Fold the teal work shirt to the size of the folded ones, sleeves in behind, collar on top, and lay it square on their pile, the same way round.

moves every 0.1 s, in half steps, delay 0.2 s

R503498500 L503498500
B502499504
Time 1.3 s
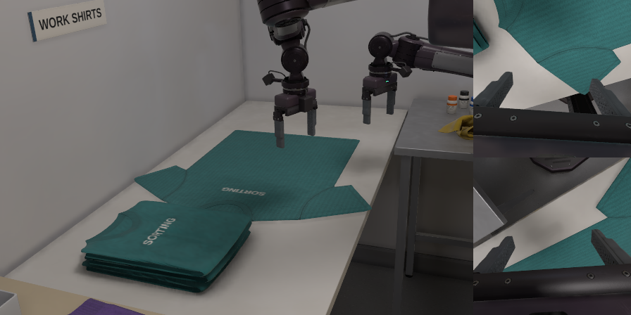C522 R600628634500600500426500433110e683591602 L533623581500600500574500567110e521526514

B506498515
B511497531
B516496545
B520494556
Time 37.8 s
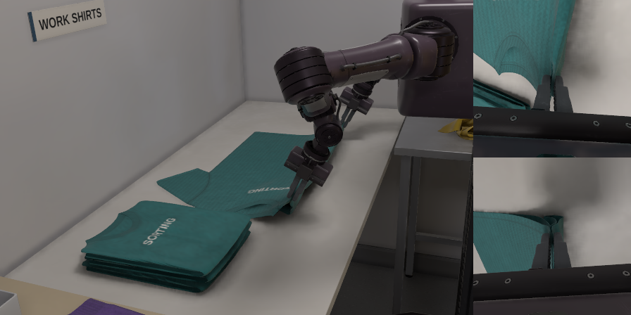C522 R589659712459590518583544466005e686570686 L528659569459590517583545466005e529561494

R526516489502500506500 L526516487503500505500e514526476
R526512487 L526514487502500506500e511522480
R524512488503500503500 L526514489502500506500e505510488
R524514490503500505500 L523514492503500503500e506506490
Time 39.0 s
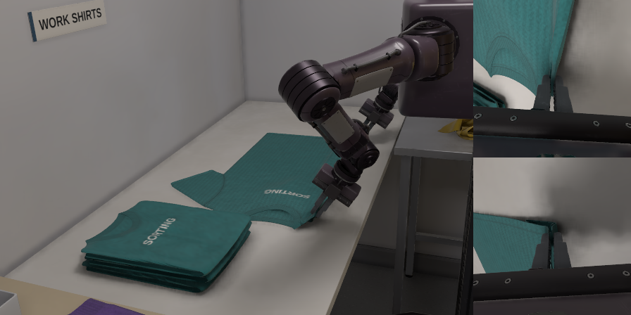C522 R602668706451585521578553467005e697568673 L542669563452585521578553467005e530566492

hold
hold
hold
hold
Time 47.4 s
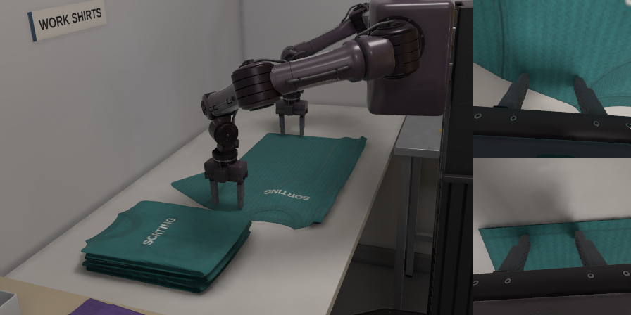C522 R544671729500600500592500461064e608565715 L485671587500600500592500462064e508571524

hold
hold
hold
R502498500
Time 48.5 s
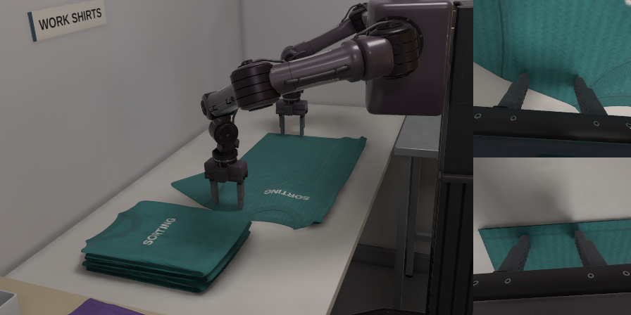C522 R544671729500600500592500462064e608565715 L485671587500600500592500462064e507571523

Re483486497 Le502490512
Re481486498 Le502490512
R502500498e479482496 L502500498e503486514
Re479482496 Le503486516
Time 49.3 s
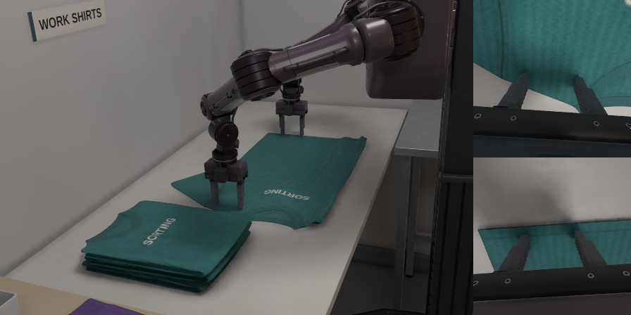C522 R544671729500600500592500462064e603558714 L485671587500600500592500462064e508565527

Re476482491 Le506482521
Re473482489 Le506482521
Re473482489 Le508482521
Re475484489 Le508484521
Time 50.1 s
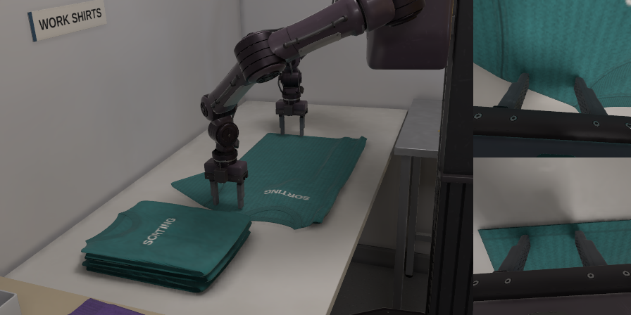C522 R544671729500600499592500462064e595549711 L485671587500600500592500462064e511557533

Re486496493 L502496498e505494513
Le504496511
R502496498
hold
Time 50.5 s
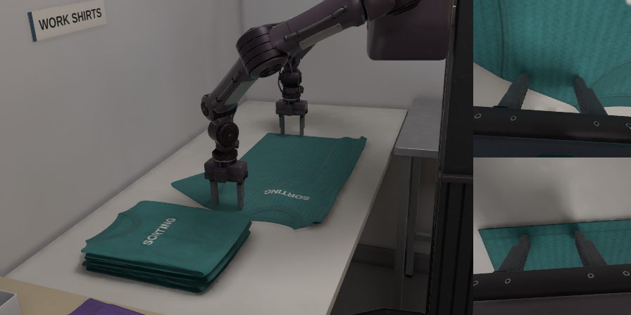C522 R544671729500600499592500462064e593547709 L485671587500600500592500462064e512555535

hold
hold
hold
R502500498 L502500498
R502502498 L502502498
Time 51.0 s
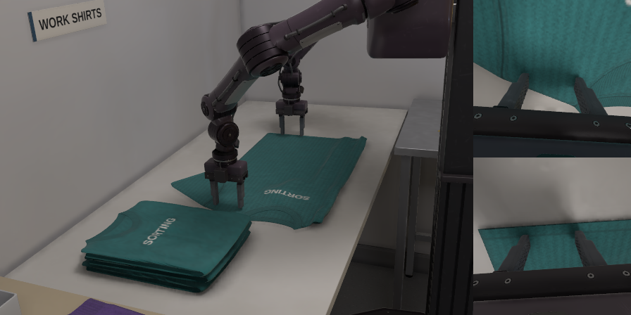C522 R544671729500600500592500462064e593547709 L485671587500600500592500462064e512555535

R501502496 L502504498
R502502498 L502502498
hold
R502498498 L502500498
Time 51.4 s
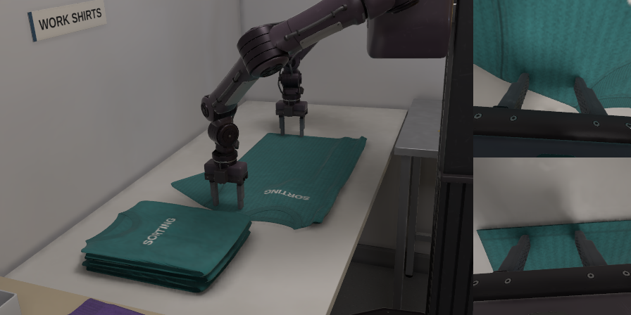C522 R544672729500600500592500462064e592547709 L485672587500600500592500462064e512555536

R502498498
R502500498
L502500498
R501500496
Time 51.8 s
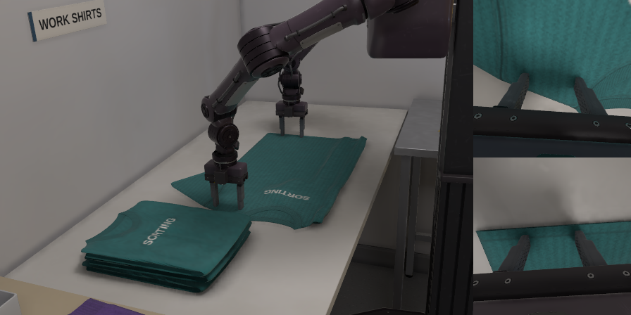C522 R544672729500600500592500462064e592548708 L485672587500600500592500462064e512555536

L504500497
R502500498500500500495 L503500495500500500495
R504500497 L503500495
R507500495500500500490 L505500495500500500490
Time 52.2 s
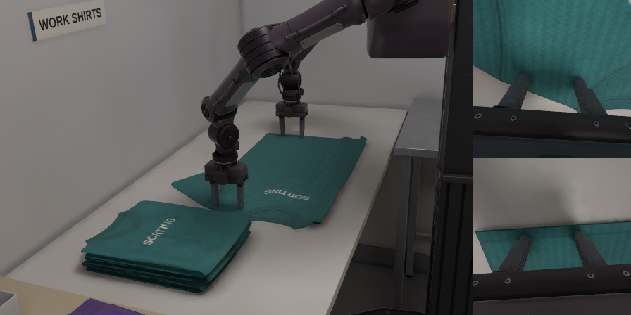C522 R544673729500600500592500462064e592548708 L485673587500600500592500462064e513555536

R507500495 L507500496
R507500495500500500490 L507502496500500500495
R509502496 L505502497
R507502496500500500490 L505500495500500500496
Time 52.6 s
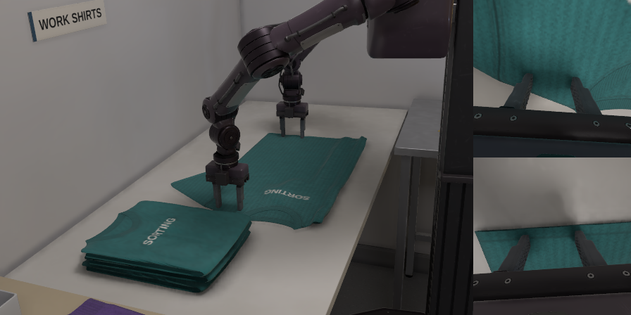C522 R544673729500600500592500461063e592548708 L486673587500600500592500462049e513556536

R509502496 L507502495
R509502496500500500490 L507502495500500500495
R509502496500500500490 L507502496
R509502496 L507504496500500500496
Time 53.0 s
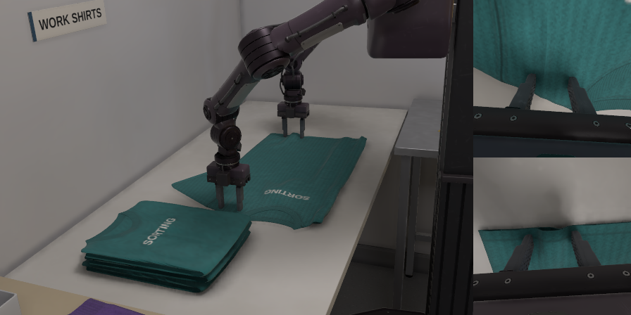C522 R545673728499600499592500462054e593548709 L487673586500600500592500462040e513556535

R509502496500500500490 L509502496
R509502496 L509502494500500500495
R507502496502500500497 L507504495
R509502496502500498492 L507504495500500500496
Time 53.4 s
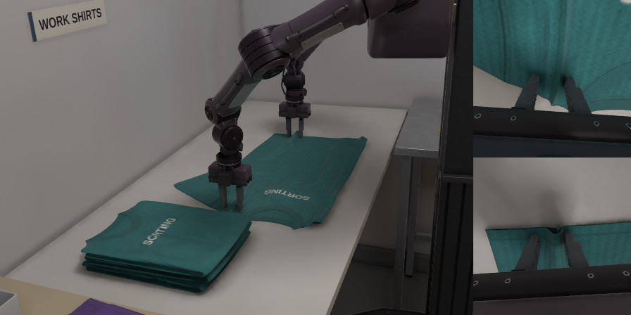C522 R547673728499600499592500461034e594548709 L488673586500600500592500462031e513556534

R509502496 L509504494
R509502496500500500497 L507504495500500500495
R509502496 L509504494
R509504496500500500495 L507504495500500500495
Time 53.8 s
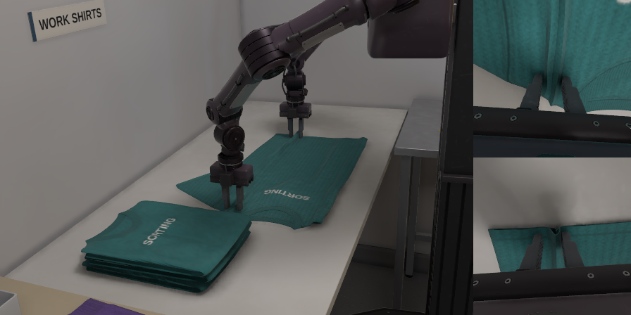C522 R547673727500600500592500461023e595547709 L489673586500600500592500462023e513556533

R509502496 L507502495
R509502496500500498495 L507504495500500500496
R509504496 L507504495
R509502496500500500496 L509502494500500498496
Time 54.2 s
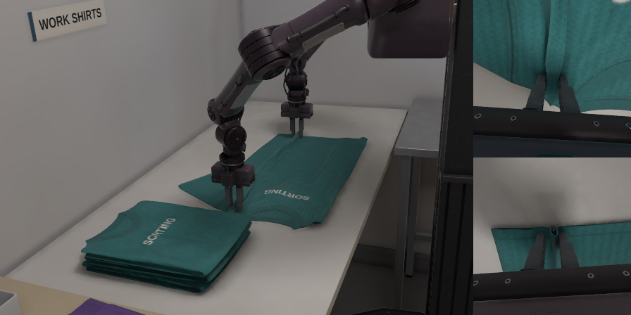C522 R549673727499600500592501461014e596547710 L490673585500600500592500462014e513556532

R511502494 L509502494
R509504496500500500495 L507504495500500500495
R509502496500500498495 L507504495500500500495
L507502495
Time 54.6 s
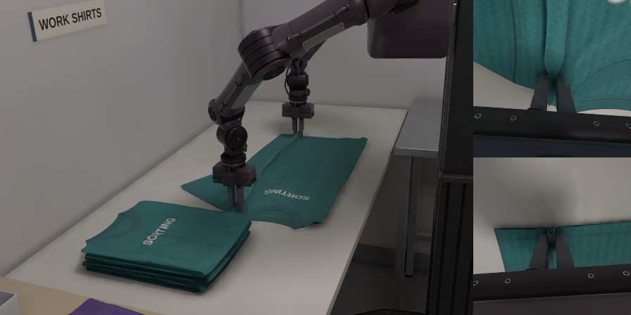C522 R550673726499600500592501461005e597547710 L491673585500600500592500462006e513556532

R505504497
L503504495
R505502497500500500490 L504504497500500500490
hold
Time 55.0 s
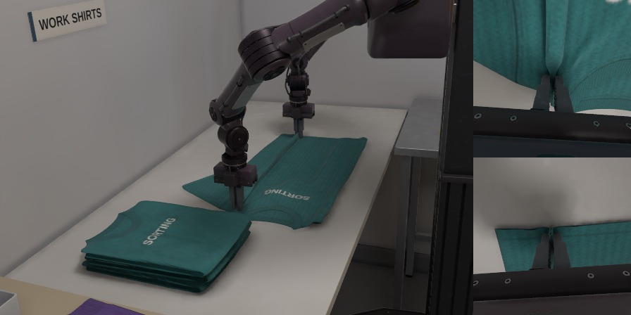C522 R550673726500600500592500461004e597547710 L491673585500600500592500462005e513556531

R506504499
hold
hold
hold
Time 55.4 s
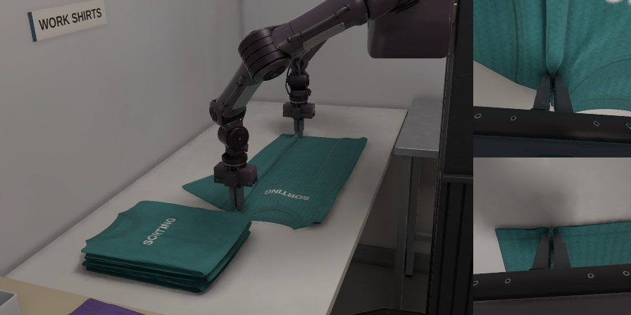C522 R550673726499600499592500461004e598547710 L491673585500600500593500462005e513556531

hold
R509496496502500498500 L507496495500502498500
R515488495 L513488491
R515482495502500498500 L515482491
R517476493 L514476489
R519474492 L514474489498502500500
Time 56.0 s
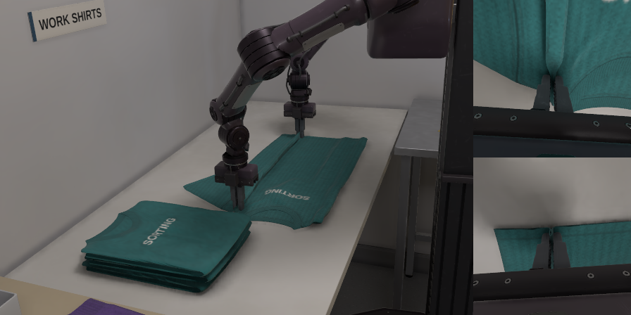C522 R551673726500600500592500461003e599546711 L492673584501600500592499461005e512555530

R519474492 L516474489
R519472492498500498500 L518474490500500498500
R519470492 L518472490
R521470492 L518470488500500498500
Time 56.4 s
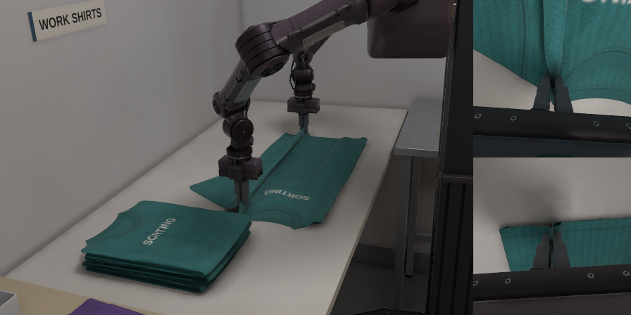C522 R555667725501600501592499461003e604542713 L496667582501600499592499461005e511552525

R522470489 L520470490
R522468489500500498500 L522470489500500498500
R522466489 L522468487497500496500
R524466489 L522468487
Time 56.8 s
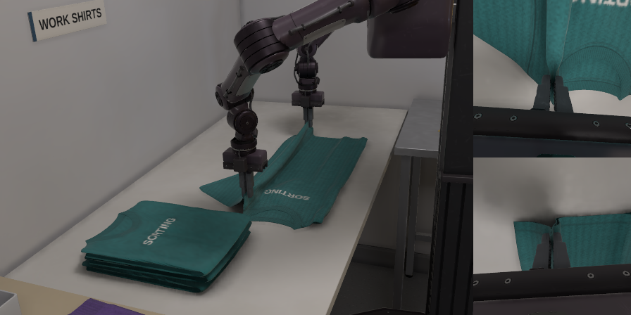C522 R559661723501600500592498461003e610537714 L500661581502600499592498461005e511549520

R526466487500500498500 L524468487500500498500
R526466487 L526468487499500496500
R524464489500500498500 L526466489
R526464489 L526466487e496478491
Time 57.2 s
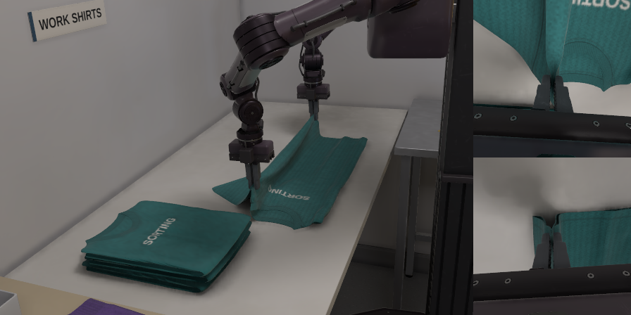C522 R564655721502600499592497461003e617533715 L504655579503600498592496461005e511546516

R528466486499500496500 L528466486499500496500e498480488
R528466486 L528464486
R528464486 L528464486497500496500
R528464486500500498500 L527466484
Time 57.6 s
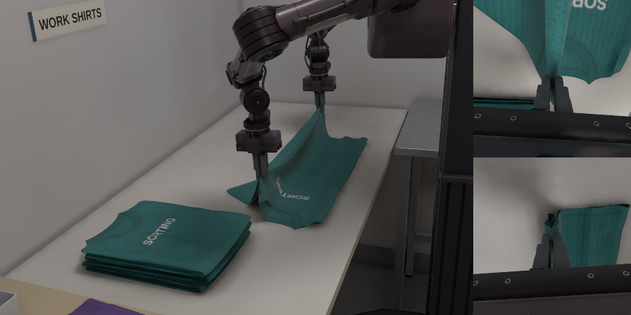C522 R570646719504600499592496461003e624529714 L510646576506600498592494461005e511542512

R528464486 L528466486
R528464488 L528466486500500498500
R528464488500500498500 L528466486499500496500e497474495
R530466486 L528466486499500496500e494462499
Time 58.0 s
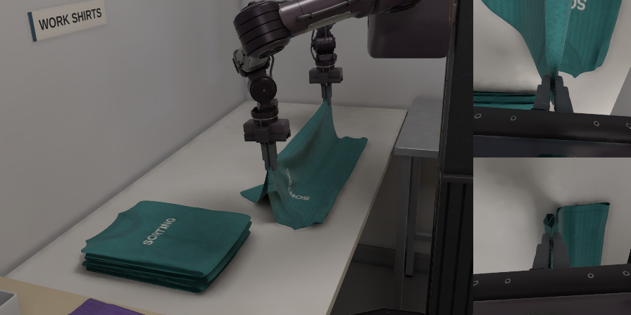C522 R576639716505600499592495461003e632525713 L516639573507600496592492461005e511540509

R528466486498500498500 L528466486e497470496
R528466486498500498500 L526468489499500496500e498474498
R528466486 L526470487e498472500
R526468487500500498500 L528470486498502498500e498472498
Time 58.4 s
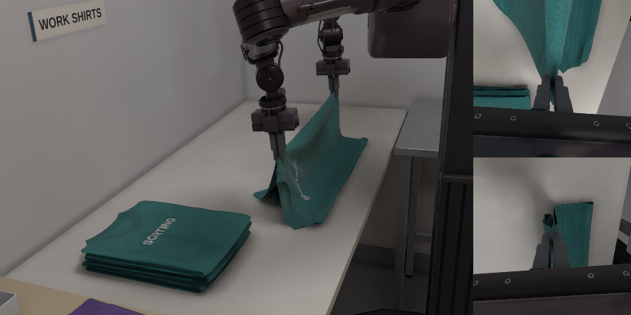C522 R582631714506600498592494461003e640522710 L522631571509600496592490461005e511533506

R526472489e524498489 L528472486498500498500e497472496
R528476488500500498500 L528476486499500496500e498468500
R528476486500500498500 L528478486
R530478486 L528478486
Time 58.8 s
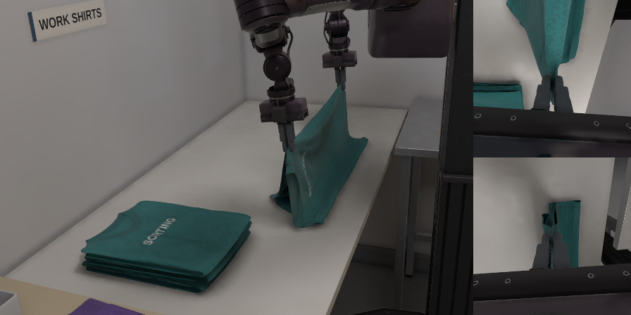C522 R587625711507600497592492462003e647520707 L528625569511599495591488461005e510527506

R530480486 L528480486500500498500
R528482486 L528484486
R526484487500500498500 L526486487
R524486487 L524486487
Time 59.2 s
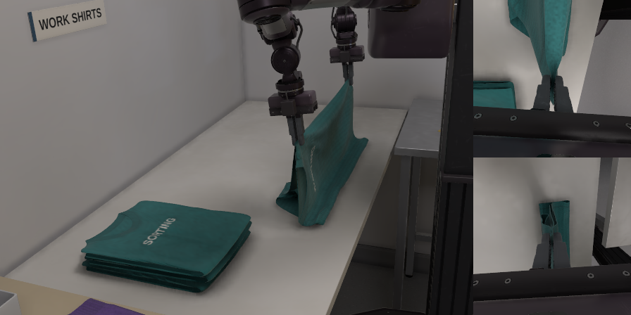C522 R593620709508600497592492462003e654518703 L533620566512599495591487461005e511523503

R522488489 L524488487
R522490489e510482490 L522490489498500498500e498490500
R520490490e508480490 L520492490e497486505
R513494493e505488495 Le500488502
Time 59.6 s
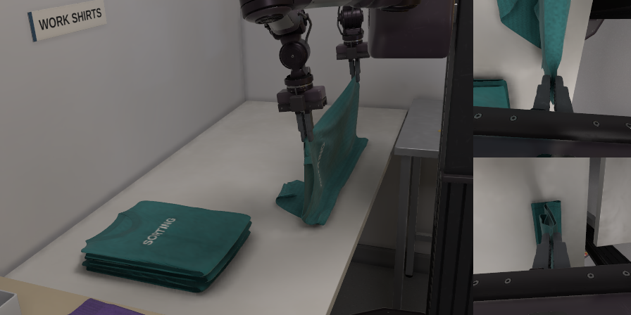C522 R599617707509600497592491462003e658516699 L539617564513599495591486461005e512523501

L505498495
hold
hold
hold
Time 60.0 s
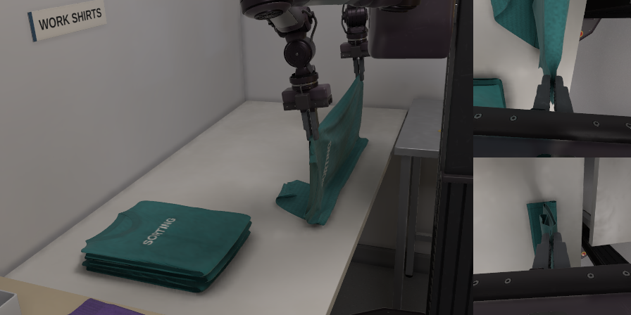C522 R601616705509600497592491462003e660513698 L541616563513599494591485461005e512521502

hold
hold
hold
hold
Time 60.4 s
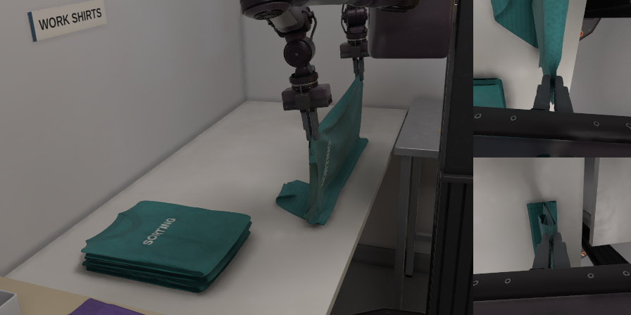C522 R601616706509600497592491462003e660513698 L541616563513599494591485461005e512521502

hold
hold
hold
hold
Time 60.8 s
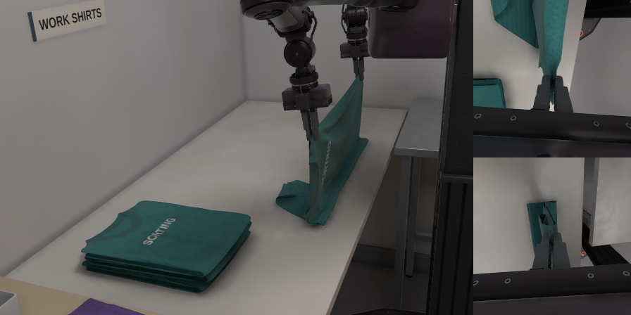C522 R601616705509600497592491462003e660513698 L541616563513599494591485461005e512521502

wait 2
R498502500 L496504501502500502500
R492508502500500498500 L491512504
R488512502 L489516504
R489514504500500498500 L487516505
R489514504497500496500 L485516505
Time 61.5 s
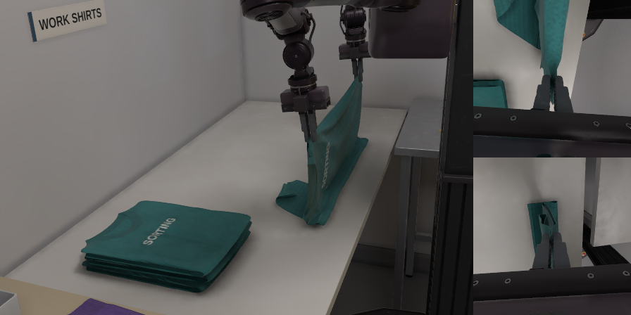C522 R600618706509600496592490462003e658514699 L540618564513599495591486461005e512522502

R486514503 L485516505
R484516503500500498500 L485518505
R485518505499500496500 L483520505
R485518505 L483522505
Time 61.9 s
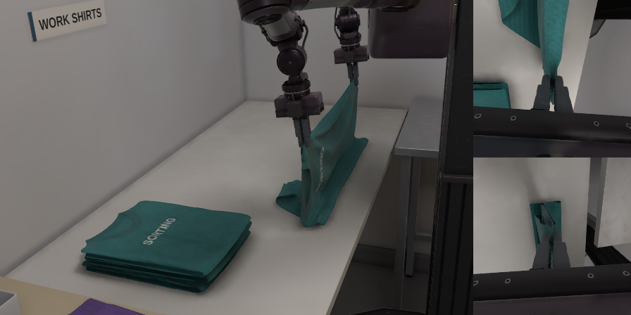C522 R597621707511599495592488462003e653516703 L536622565513599495591486461005e511524504

R483520505500500498500 L483522505e496506509
R483522505500500498500 L481522506e496506509
R483522505500500498500 L481524506e495506513
R481522506500500498500 L481526506500500498500
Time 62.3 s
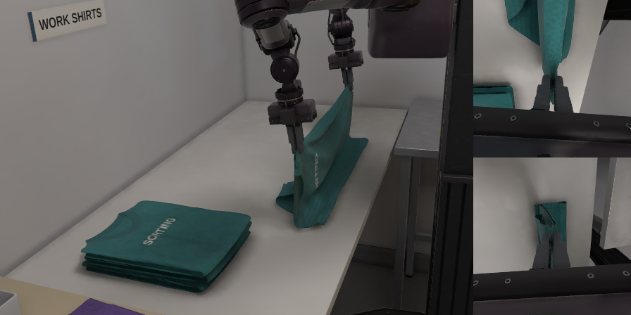C522 R593626709513599494591486462003e647518707 L532626567513599495591486461005e510526506

R479524506500500498500 L479524506
R479526508500500498500 L479526506500500498500
R479526508500500498500 L481528506500500498500
R479526506500500498500 L481526506500500498500
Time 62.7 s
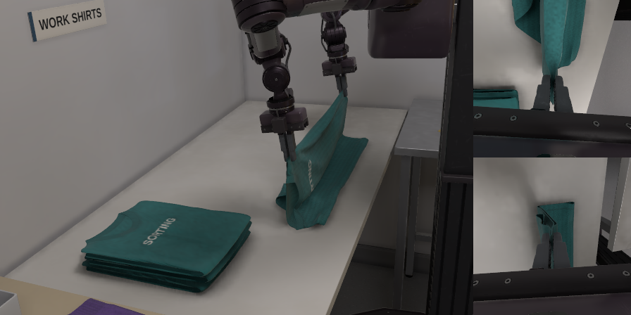C522 R588632711515599494591484462003e640522710 L527633569514599494591485462005e509528509

R479528506500500498500 L479526506500500498500
R479528508500500498500 L479528508499500496500
R477526509500500498500 L479528508499500496500
R477526507499500496500 L479526506
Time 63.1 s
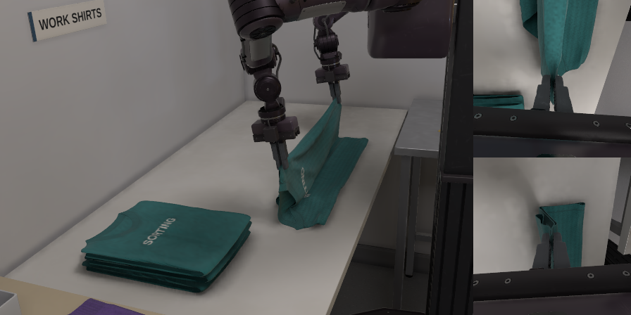C522 R583639713517598493591482462003e632526713 L522639571516599494591483462005e508531512

R477526507 L477526507500500498500
R477526509500500498500 L477526509497500496500
R477524509500500498500 L477524509497500496500
R477524509499500496500 L475524509499500496500
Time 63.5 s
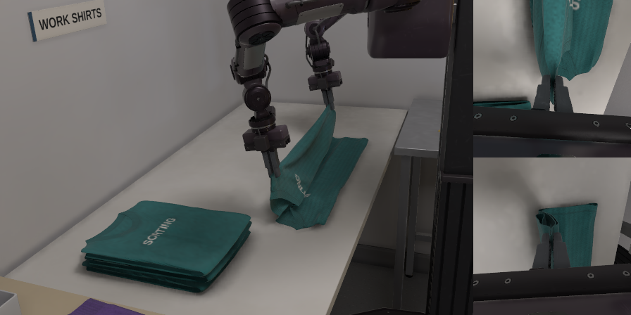C522 R577645715519598492590480462003e623530714 L517645574518598493590480462005e508534517

R477524507499500496500 L477524507499500496500
R477522507499500496500 L477522507499500496500
R477520509499500496500 L477520509499500496500
R477520509499500496500 L477522509499500496500
